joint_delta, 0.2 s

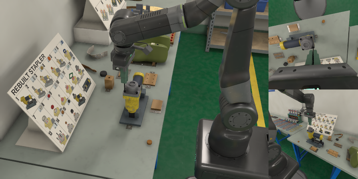R joints -4 18 91 0 71 -170, 470 -35 1020, 0 0 -100, 9 100 0, 3. Torso joints 403. Base. Camera 261 821 1673, 15 -77 -62, -98 -20 1

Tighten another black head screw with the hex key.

R500500502500498501497
